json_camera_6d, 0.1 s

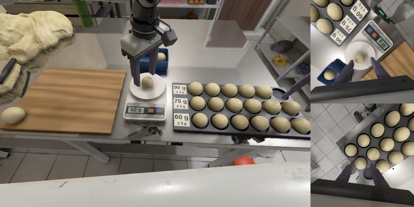R 494 -8 437, 0 56 83, -67 -62 42, 61. L -39 -98 463, -8 50 86, -66 63 -42, 67. Base. Head -4 56. Camera 418, 0 -56 -83
{"right": {"position": [0.494, -0.008, 0.437], "rotation": [-0.747, 0.549, -0.376, -0.665, -0.620, 0.416], "gripper": 0.061}, "left": {"position": [-0.039, -0.098, 0.463], "rotation": [0.750, 0.600, -0.280, -0.657, 0.627, -0.419], "gripper": 0.067}, "base": [0.000, 0.000, 0.000], "head": [-0.069, 0.977]}

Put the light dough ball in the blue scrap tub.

{"right": {"position": [0.459, -0.024, 0.423], "rotation": [-0.747, 0.549, -0.376, -0.665, -0.619, 0.418], "gripper": 0.061}, "left": {"position": [-0.079, -0.094, 0.448], "rotation": [0.751, 0.594, -0.290, -0.657, 0.626, -0.419], "gripper": 0.067}, "base": [0.000, 0.000, 0.000], "head": [-0.069, 0.976]}
